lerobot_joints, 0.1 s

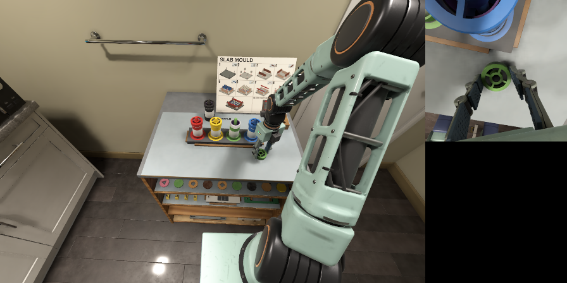R joints 24 37 16 113 -18 32 -21, 472 -82 36, 0 0 -100, 43 -90 0, 55. Torso joints 394. Base. Camera -3 136 685, 64 1 -77, 2 -100 0
{"j1.pos": 23.8, "j2.pos": 37.4, "j3.pos": 16.2, "j4.pos": 112.7, "j5.pos": -18.2, "j6.pos": 32.5, "j7.pos": -20.9, "grip.pos": 40, "t1.pos": 393.9, "forward.pos": 0.0, "left.pos": 0.0, "turn_left.pos": 0.0}

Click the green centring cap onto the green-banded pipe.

{"j1.pos": 24.4, "j2.pos": 35.8, "j3.pos": 16.9, "j4.pos": 112.9, "j5.pos": -17.6, "j6.pos": 33.8, "j7.pos": -21.4, "grip.pos": 32, "t1.pos": 394.0, "forward.pos": 0.0, "left.pos": 0.1, "turn_left.pos": 0.0}
